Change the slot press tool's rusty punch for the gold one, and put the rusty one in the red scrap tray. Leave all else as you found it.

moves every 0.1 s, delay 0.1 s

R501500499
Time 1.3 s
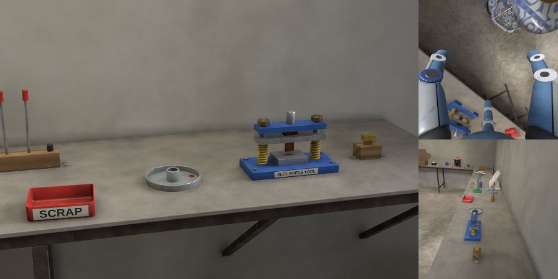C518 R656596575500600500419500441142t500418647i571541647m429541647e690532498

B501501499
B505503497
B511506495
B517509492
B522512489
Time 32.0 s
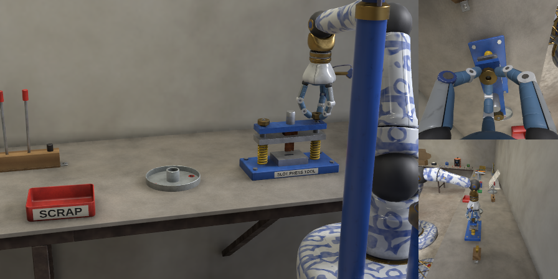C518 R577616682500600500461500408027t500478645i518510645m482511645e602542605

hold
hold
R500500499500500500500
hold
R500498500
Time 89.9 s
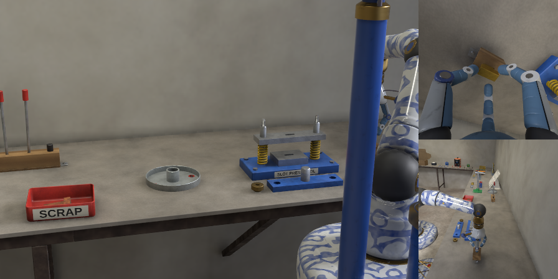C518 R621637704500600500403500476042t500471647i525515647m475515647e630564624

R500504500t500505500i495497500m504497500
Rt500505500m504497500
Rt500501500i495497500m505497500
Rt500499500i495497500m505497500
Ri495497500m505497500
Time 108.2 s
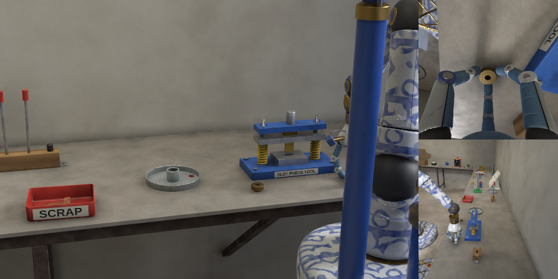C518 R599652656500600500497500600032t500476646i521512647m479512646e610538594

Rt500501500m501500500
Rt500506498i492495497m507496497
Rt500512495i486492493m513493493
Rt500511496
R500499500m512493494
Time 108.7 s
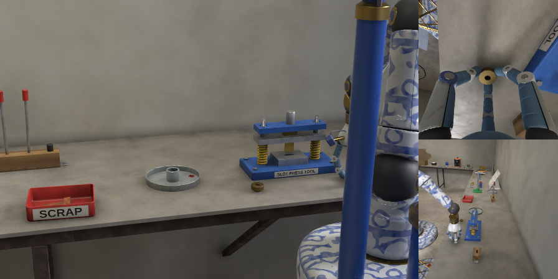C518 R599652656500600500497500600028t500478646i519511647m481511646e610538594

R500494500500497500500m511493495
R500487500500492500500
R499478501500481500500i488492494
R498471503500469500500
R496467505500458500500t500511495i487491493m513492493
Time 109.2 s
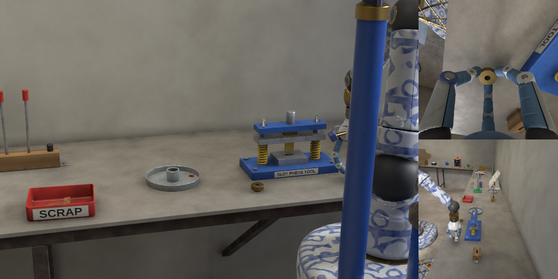C518 R599647656500600500483500598027t500478646i518511646m482510646e609537590

R495467507500452500500t500513494i485490492m515491492
R493469509500450500500t500514494i483489491m516490492
R492470510500449500500
R490473512499448500500
R489475514500448500500e508503508
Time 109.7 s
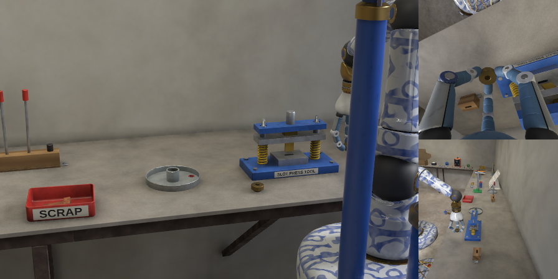C518 R596630660500600500414500551027t500478646i519511646m482510646e607535585

R488477515500449500500e510504510
R488478515500449500500e511505513
R486479518500449500500
R485480520500449500500
R483482521500449500500
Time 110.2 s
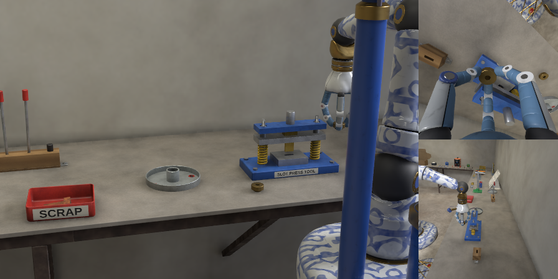C518 R589617668500600500409500459027t500478646i519511646m482510646e612537592

R482484523500450500500
R482488524500455500500
R483493522500462500500
R486499516501473501500
R492503510501483501500
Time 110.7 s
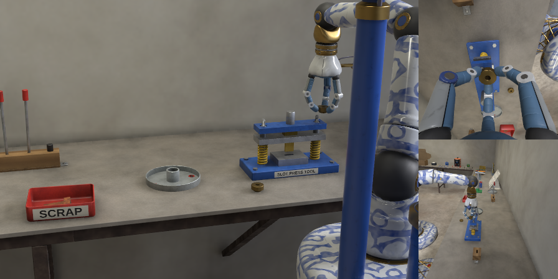C518 R580610680501600499472499404027t500478646i519511646m482510646e617546608

R497503504500492500500
hold
R500500499501500500500
R500499499m515489492
hold
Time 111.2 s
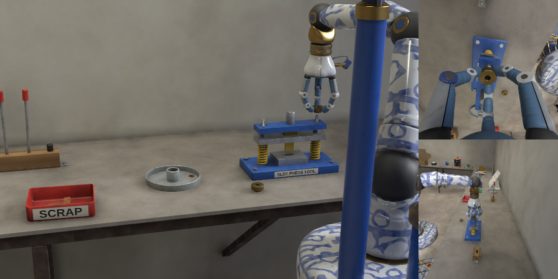C518 R578611682500600500488500401027t500478646i519511646m482510646e617548611

Rt500515493i482488490m516488491
R500500499t500516493m517488490
R499500498i481488489
R499501499
R500502500
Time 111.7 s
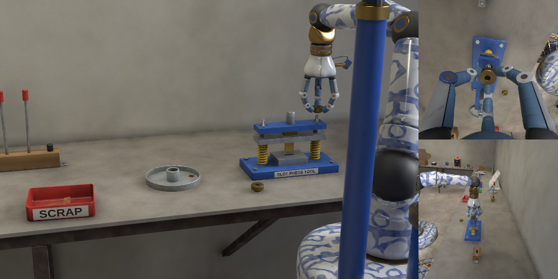C518 R577611682500600500488500401026t500478646i518510646m482510646e617547610

R500505500
R500508500
R500510500
R500510500
R500508500
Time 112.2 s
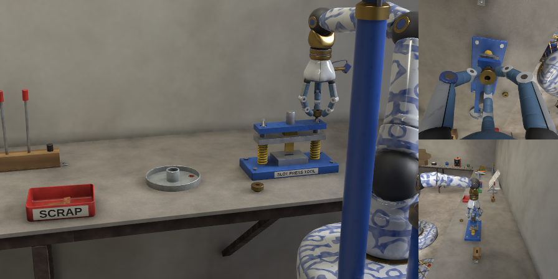C518 R577615682500600500487500401026t500478646i518511646m482510646e617548611

R500505500500502500500i482487490m518488490
R500502500500510500500
R500500500500522500500
R500500500500537500500
R500501500500549500500e492496497
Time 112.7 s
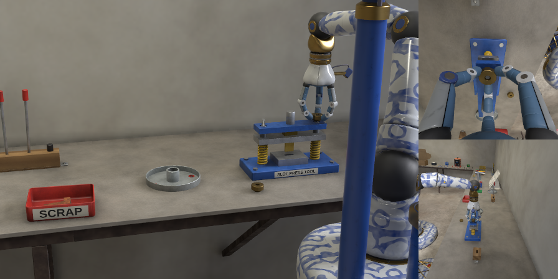C518 R577617682500600500472500404026t500478646i519510646m482510646e616547610

R500501500500555500500
R501500500500557500500
R501500500500557500500
R501501500500556500500
R501500500500556500500t500516492m516486489
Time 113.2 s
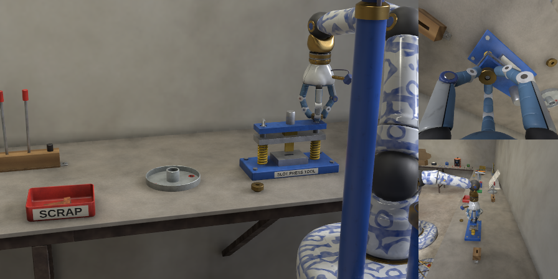C518 R577617682500600500404500471026t500478646i519510646m482510646e610545608

R501500500500557500500
R501500500500557500500
R501500499500556500500
R501500499500556500500
R501500499500556500500
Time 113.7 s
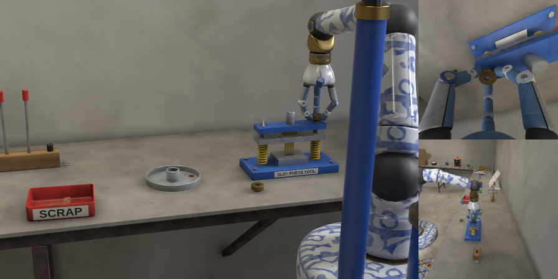C518 R577617682500600500426500568026t500478646i518510646m482510646e605543606

R501500499500557500500e495499498
R501500499500556500500
R501500499500557500500
R500500499500557500500
R500500498500556500500
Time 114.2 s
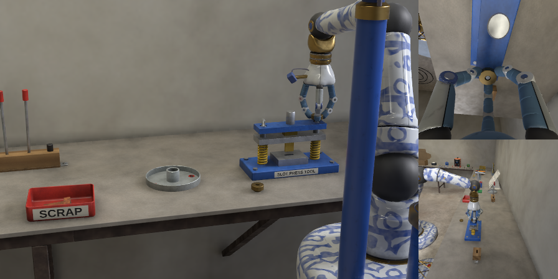C518 R577617682500600500522500598026t500478646i519510646m482510646e601542605

R500500498500556500500
R500500499500557500500
R500500499500557500500
R499500499500556500500
R499500499500556500500
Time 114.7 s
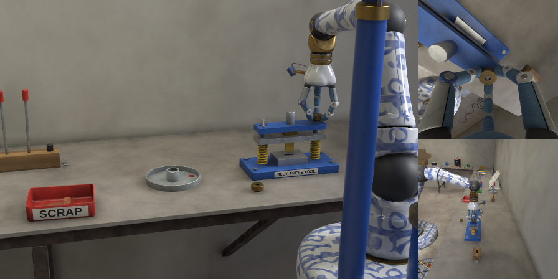C518 R578617682500600500595500530026t500478646i519510646m482510646e597542604

R499500499500556500500
R499500499499554500500e497501500
R499500500499544500500
R499500500500531500500t500512495i485490492m512490493
R499500500500516500500t500504498i495497498m504496498
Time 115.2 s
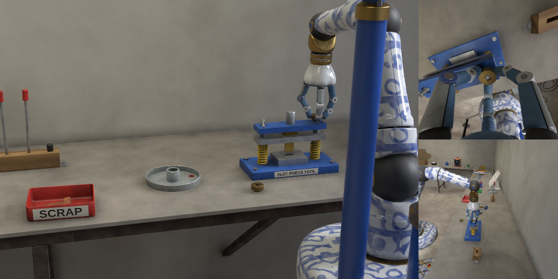C518 R578617682500600500579500439026t500478646i519510646m482510646e594542603

Rt500499500i501500500m500501500
Rt500499500i501501500m499501500
R499500500500498500500t500498500i501501500m498500500
R500500500500489500500t500498500i501501500m498500500
R500500500500478500500t500494500i506503500m494502500
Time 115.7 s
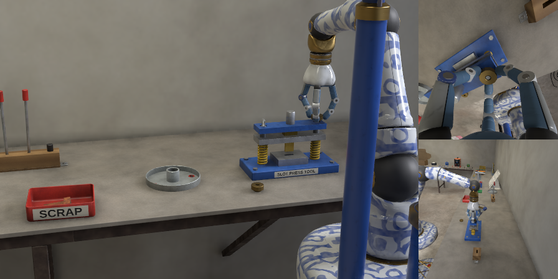C518 R577617682500600500570500429031t500476646i521512647m481512646e594542603

R500500500500463500500i507503499m494503500
R500500500500451500500i505503499
R500500500500445500500i502501500
R501500500500444500500
R500500500500443500500
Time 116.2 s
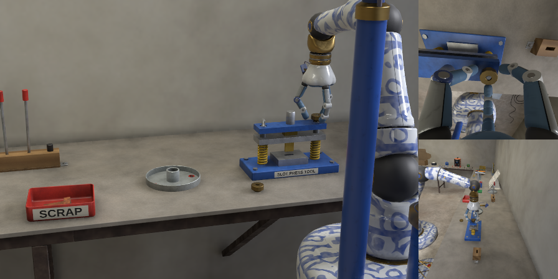C518 R577617682500600500600500492044t500470646i527515646m475514646e596542604

R500500500500444500500i499500500
R500500500500444500500m499501501
R501500500500444500500e510501503
R501500500500443500500
R500500500500443500500
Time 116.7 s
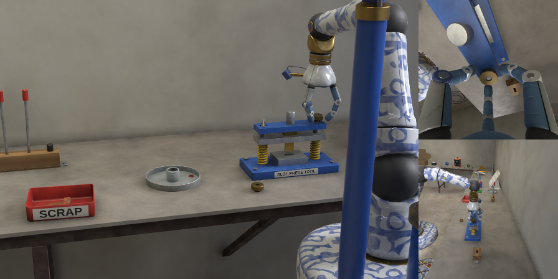C518 R577617682500600500557500582045t500470646i527515647m473515647e599542604

R499500500499444500500
R500500500499444500500
R500500500500444500500
R500499499500444500500
R500499500500444500500
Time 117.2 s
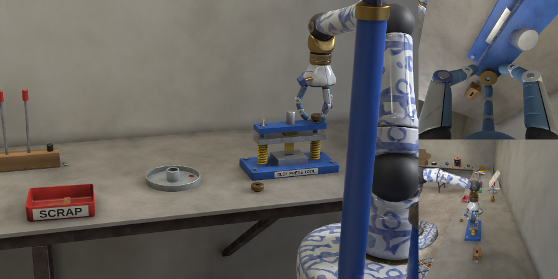C518 R577618682500600500457500590045t500470646i527515647m473516647e603543606

R500500500500444500500e512503504
R500500500500444500500
R501500500500444500500
R500500500500444500500
R500500500500443500500
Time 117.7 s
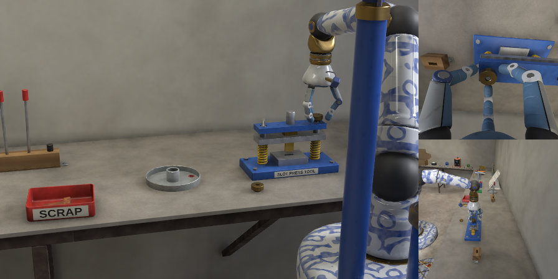C518 R577617682500600500400500509045t500470646i527515647m473516647e609544607

R500500500500444500500
R500500500500444500500t500501501i498499500m503498500
R500500500500444500500t500501500i498499499m503498499e514507506
R500500500500446500500t500506498i491495497m510494496
R501500500500456500500t500501500i499500500m501499500
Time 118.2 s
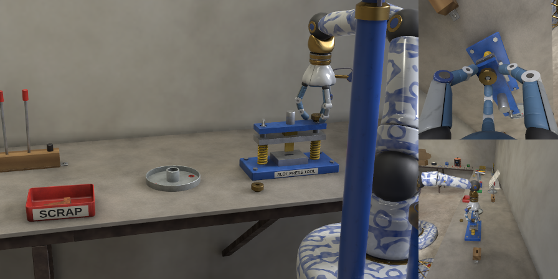C518 R577617682500600500443500418042t500471647i525515646m475515647e614547610

R500500500500469500500t500505499i495497499m506497498
R500500500500484500500t500508497i491495496m510494496
Rt500515494i482490491m518490491
Ri484491492m517490491
Rt500507498i491494496m511494495
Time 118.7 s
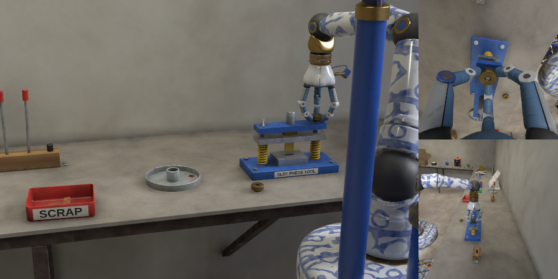C518 R577618682500600500488500401027t500478644i519511644m481511645e618549611

hold
Rt500507498i491494496m511493495
R500499500500502500500t500508497i490494496m512493495
R500499500500510500500i489494495
R500499500500522500500t500509497m513492494
R501500500500537500500i488494494
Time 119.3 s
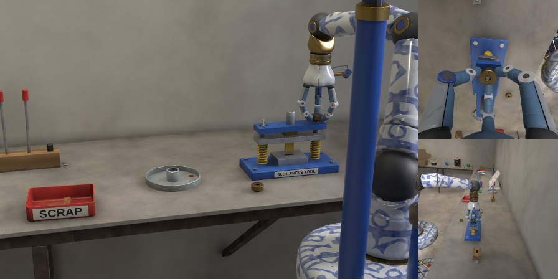C518 R577617682500600500477500403027t500478645i519510645m482511645e617548611

R501500500500549500500t500509496i487493494
R501500500500555500500t500510495i486493493m514490492
R501500500500557500500t500512495i485491492m516489491
R501499500500557500500
R500499499500556500500
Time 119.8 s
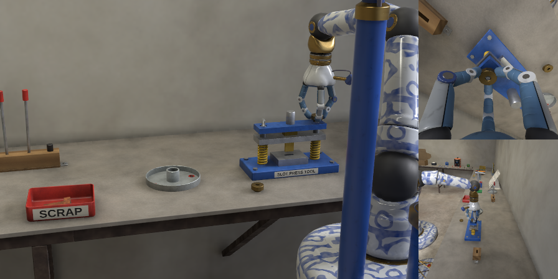C518 R577618682499600500408500461026t500478645i518511644m482511645e611545608

R500499499500557500500e492497498
R501500499500556500500
R501500499499557500500
R501499499499556500500
R500499499500556500500
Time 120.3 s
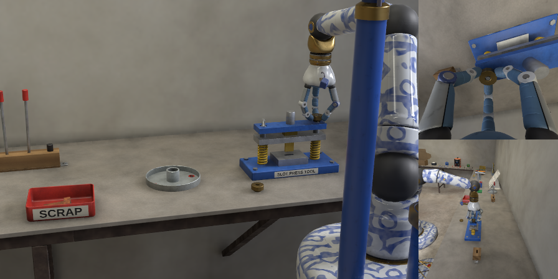C518 R577618682500600500420500560026t500479645i518511644m482511645e606543607

R500499499500557500500
R500499499500556500500
R500499499500556500500
R500499499500556500500
R500499499500556500500
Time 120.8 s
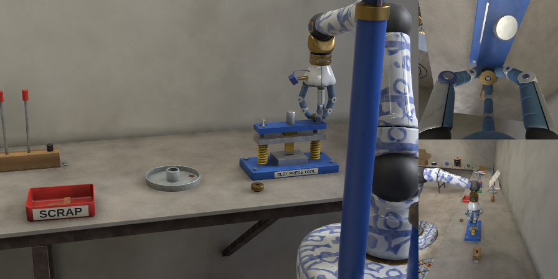C518 R577618682500600500512500599026t500478645i518511644m482511645e601542605

R500499499500556500500
R500500499500557500500
R499499499500557500500e496499498
R499499499500556500500
R499500499500556500500
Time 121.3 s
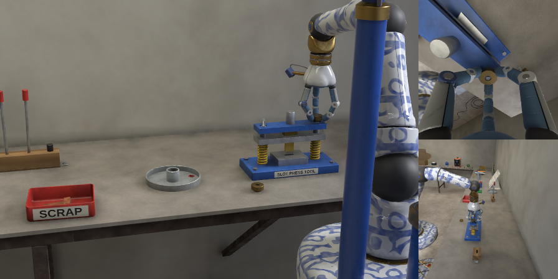C518 R577618682500600500592500540026t500478645i518511645m482511645e598542604

R499499499500556500500
R499499500500556500500
R499499500500554500500
R500499500500544499500
R500499500500531499500t500509496i488494494m512491493
